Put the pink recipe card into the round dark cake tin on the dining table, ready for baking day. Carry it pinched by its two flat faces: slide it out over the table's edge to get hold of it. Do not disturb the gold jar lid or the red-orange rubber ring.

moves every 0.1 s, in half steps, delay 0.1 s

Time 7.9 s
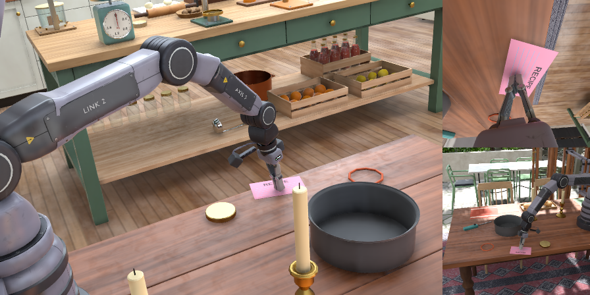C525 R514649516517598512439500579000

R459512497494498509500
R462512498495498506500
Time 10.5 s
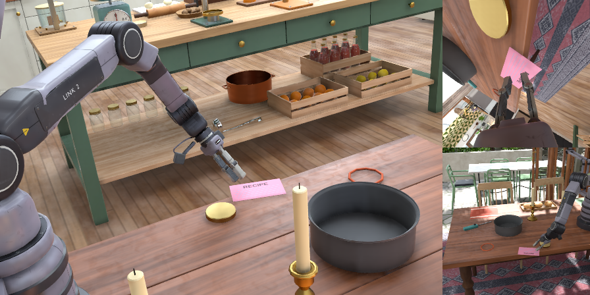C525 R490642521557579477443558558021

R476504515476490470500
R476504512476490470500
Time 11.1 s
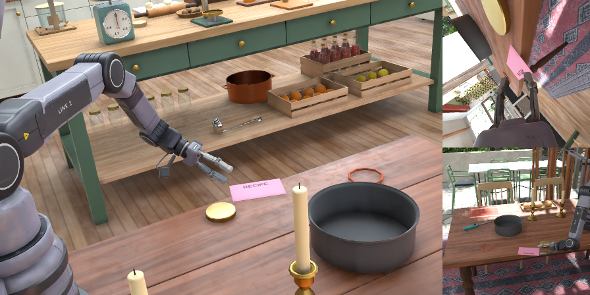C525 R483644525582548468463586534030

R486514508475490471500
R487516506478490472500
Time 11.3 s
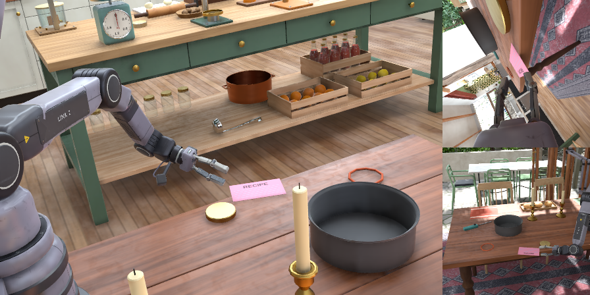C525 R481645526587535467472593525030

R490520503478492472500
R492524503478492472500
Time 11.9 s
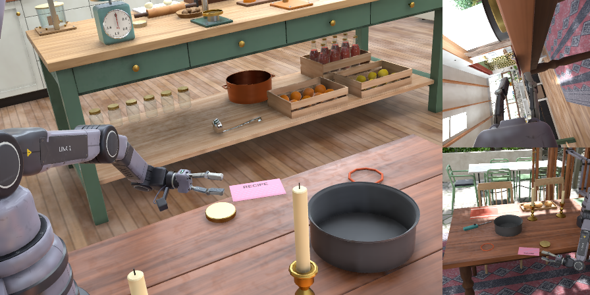C525 R478653527596502471499600501030

hold
R500500500
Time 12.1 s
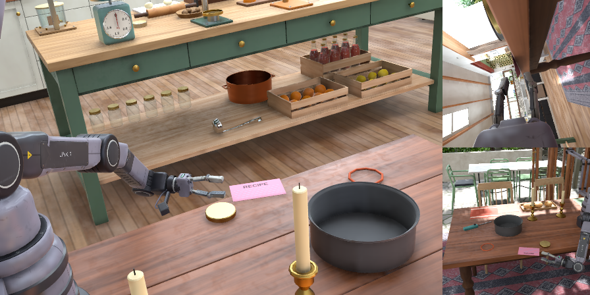C525 R479654526596500472500600500030

R502500499
R514500495
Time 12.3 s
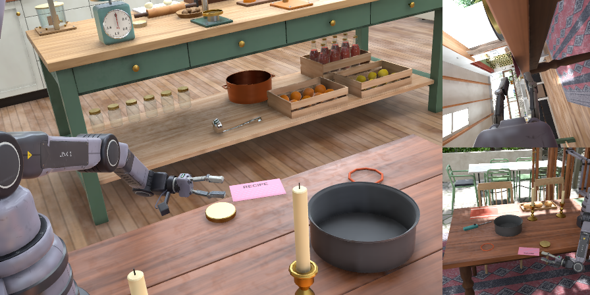C525 R479654526596500472500600500030

R529500492
R532500490
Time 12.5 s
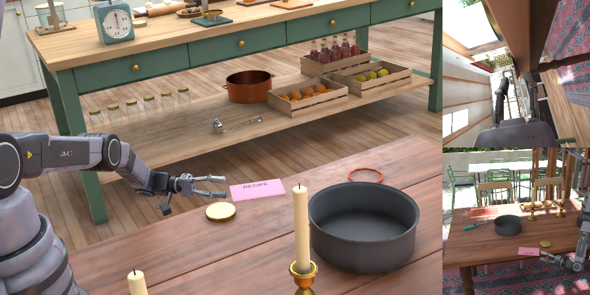C525 R481654526596500472500600500030

R529500492
R526500491
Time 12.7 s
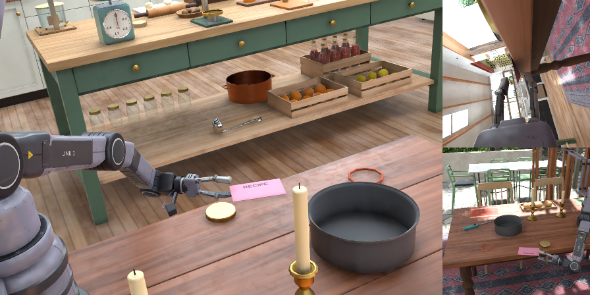C525 R484654525596500472500600500030

R521500492
R512500496
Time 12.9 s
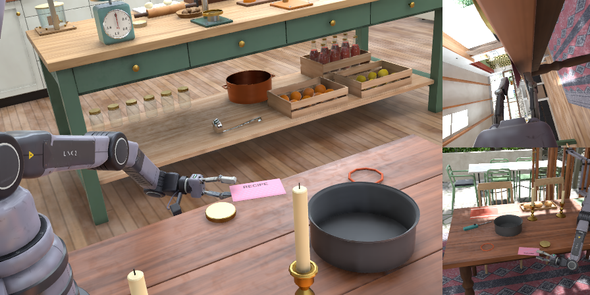C525 R487654524596500472500600500030

R504500499
hold
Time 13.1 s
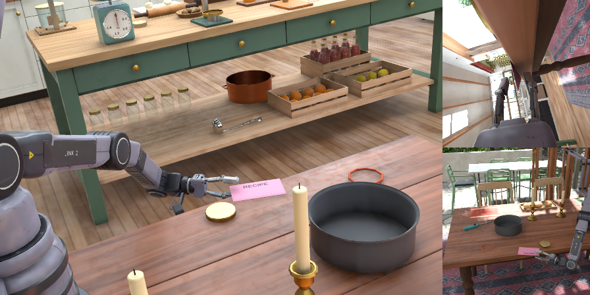C525 R488654524596500472500600500030

R500500500500500500470
hold
hold
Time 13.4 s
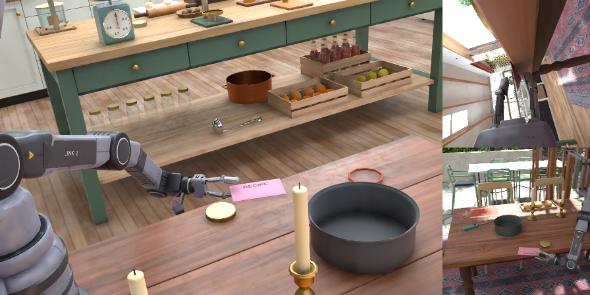C525 R488654524596500472500600500030

hold
hold
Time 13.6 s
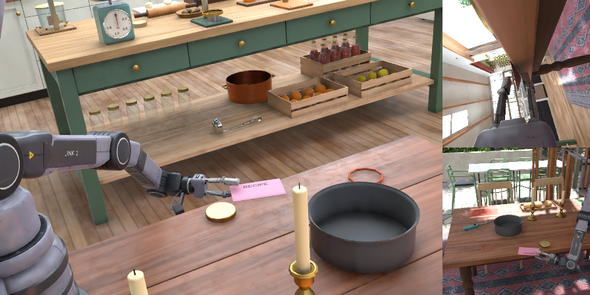C525 R488654524596500472500600500018

hold
hold
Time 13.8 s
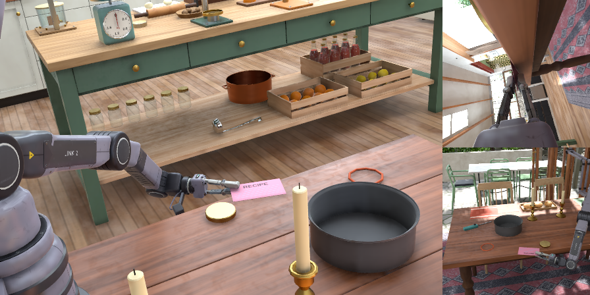C525 R488654524596500472500600500002

hold
hold
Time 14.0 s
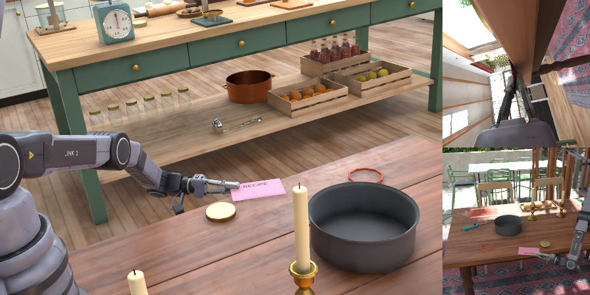C525 R488654524596500472500600500002

hold
R500478500
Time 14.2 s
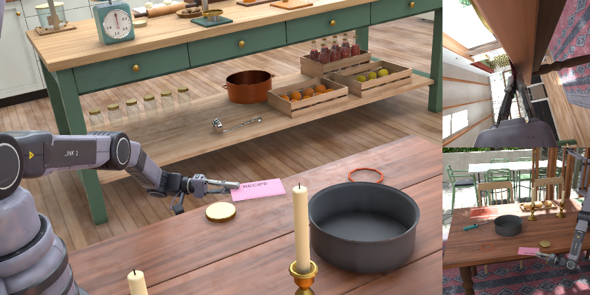C525 R488654524596500472500600500001

R502456499
R505444497
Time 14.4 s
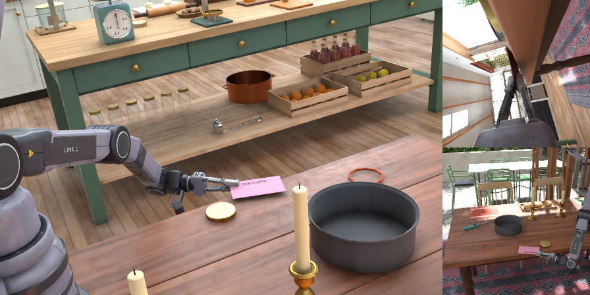C525 R488650524596500472500600500001

R509442491
R512432486498500504500
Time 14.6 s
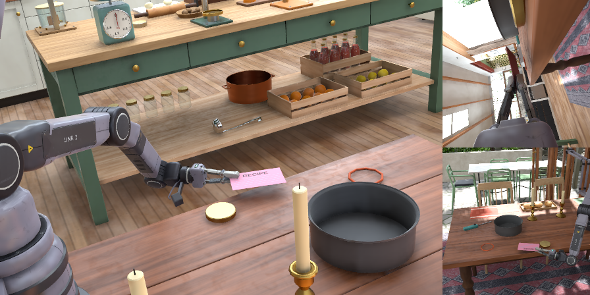C525 R489644523596500472500600500001

R519424479497500510500
R532418470497498517500
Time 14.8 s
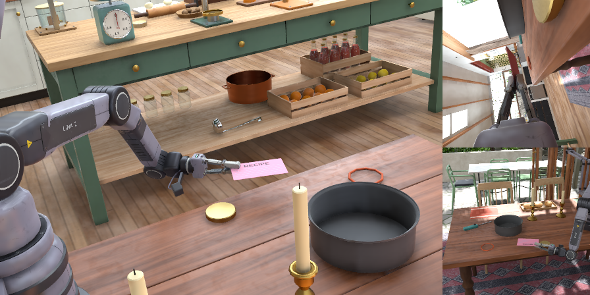C525 R490637521596502472498600499001

R541418458496496525500
R549424448495494531500
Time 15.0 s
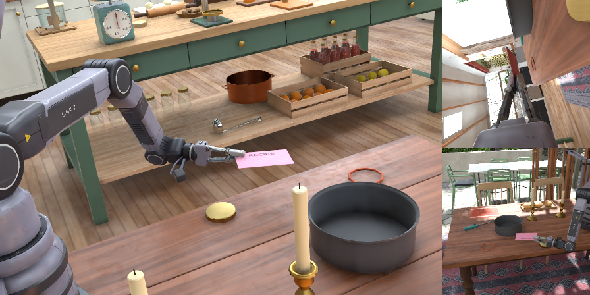C525 R494627518596509474490600498001

R556434441493496532500
R562442436493496532500
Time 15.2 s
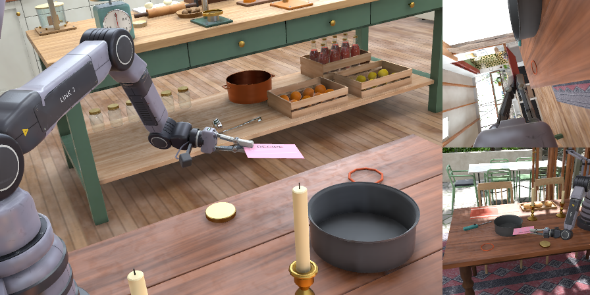C525 R500620512595520475479598495001

R566452434493494532500
R569462429493494532500
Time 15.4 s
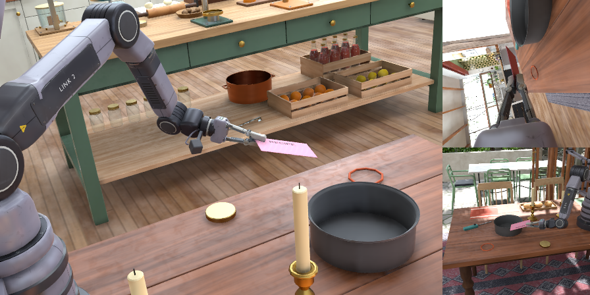C525 R507614505592530476467594492001

R570470426493494532500
R573476426493494532500
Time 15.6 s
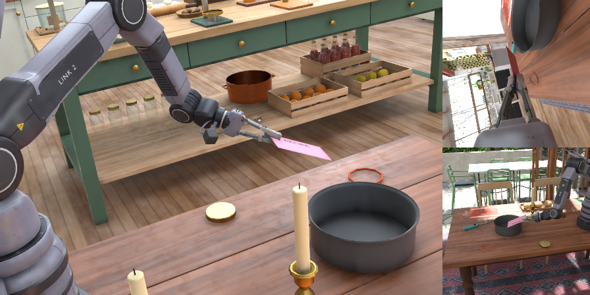C525 R515610497589541477456589489001

R574482425496494532500
R573488423494494533500
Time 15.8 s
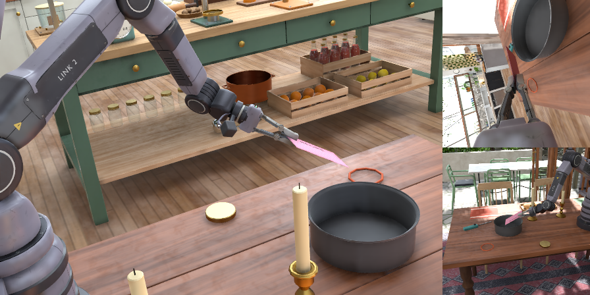C525 R523607489583551478446583486001

R573492423493494532500
R574496425495494531500
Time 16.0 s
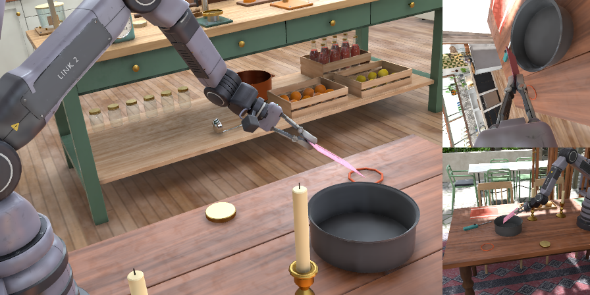C525 R531606481577560479436575482001

R566500431495496528500
R554502445496496518500
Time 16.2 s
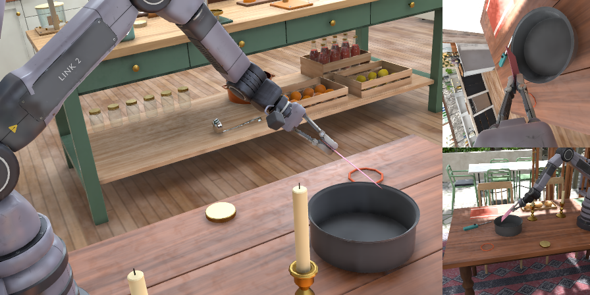C525 R539606473570568479428567480001

R538504461497498510500
R521502478
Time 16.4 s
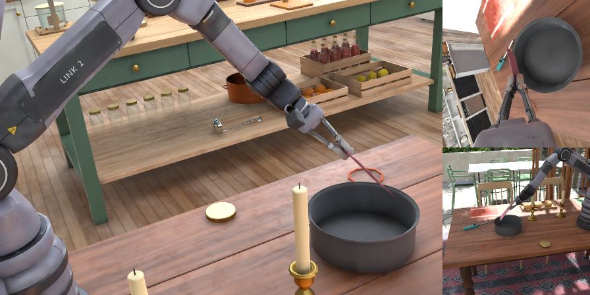C525 R545606467566572479425563478001

hold
hold
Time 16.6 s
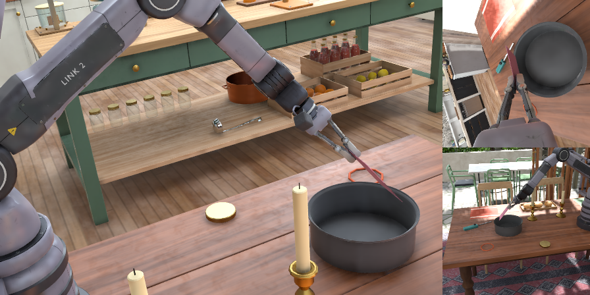C525 R546607466565573479424562478001

R500500500
R500504500
R501522502
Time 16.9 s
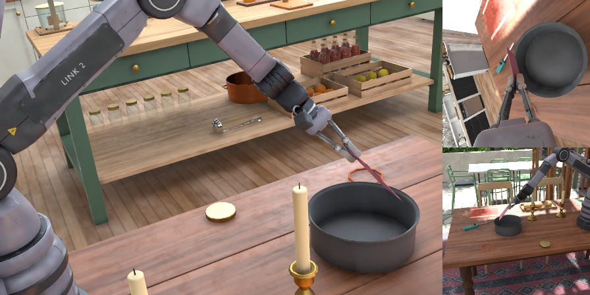C525 R546607465566572479424562478001

R503542500
R504560502
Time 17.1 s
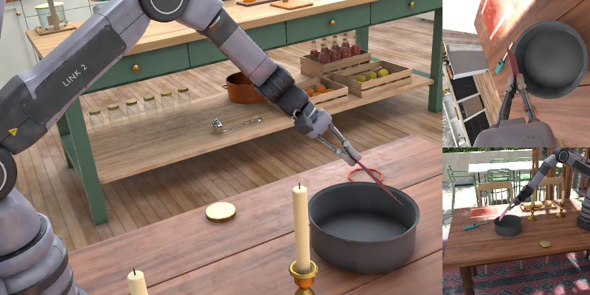C525 R547610466565572479424562478001

R506568501
R508562501
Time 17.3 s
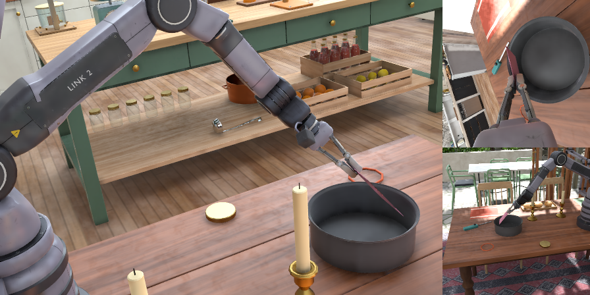C525 R547617466565573478424562478001

R510552503
R507540503
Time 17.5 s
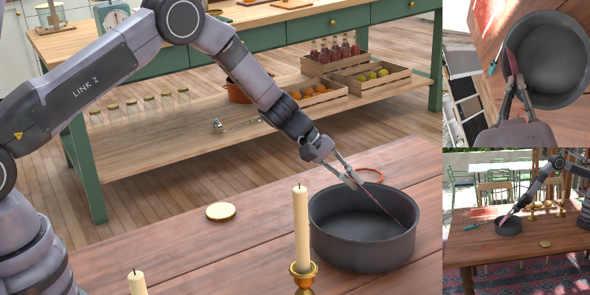C525 R548623466565572478424562478001

R507528503500498500526
R504516502
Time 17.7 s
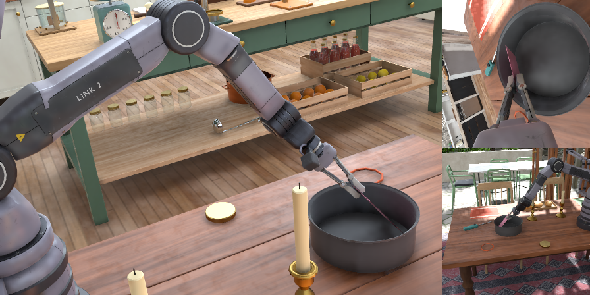C525 R549627466565573479424562478001

hold
hold
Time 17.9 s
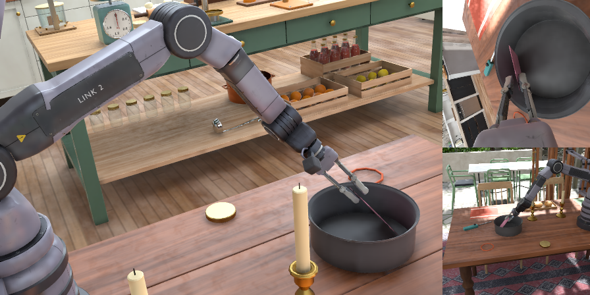C525 R549628466566572479425562478016

hold
hold
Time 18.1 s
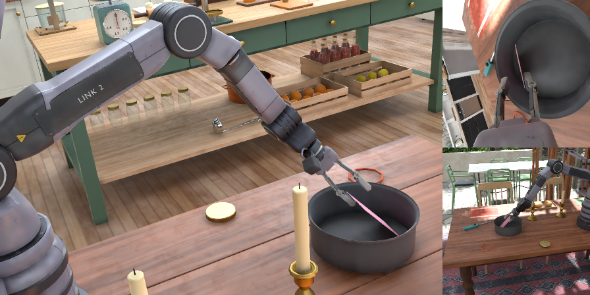C525 R549629466566573479425562478032

R499502498501500502500
R492510496501502509500
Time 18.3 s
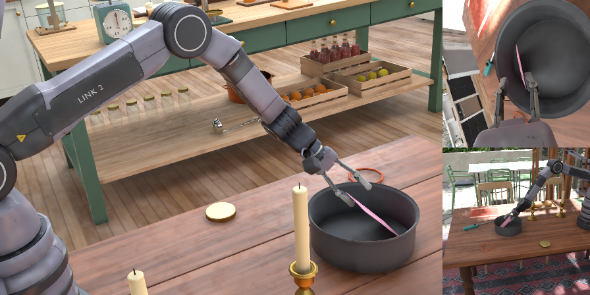C525 R549629466566573479425562478032

R486518490503504518500
R485524489504504527500
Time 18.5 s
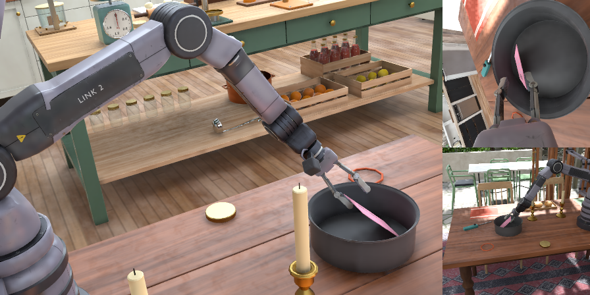C525 R548630466562576479422558479032

R486526490506504533500
R487526492506504533500
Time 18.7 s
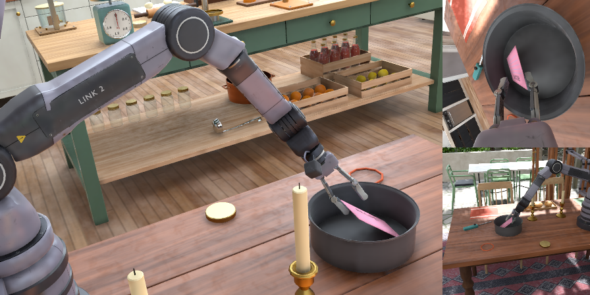C525 R546633465553582479415550481032

R489526491506504533500
R490526493506504533500
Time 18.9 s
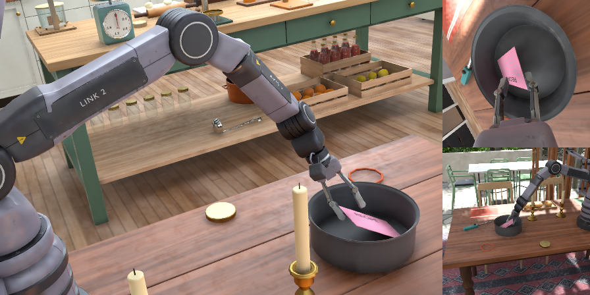C525 R545635464543588480410540483032

R490526493507504534500
R488526494507504534500
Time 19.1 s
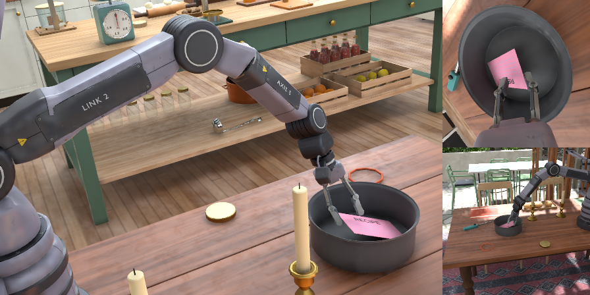C525 R544638463531593482405529486032

R487524492506504533500
R485518493505502524500
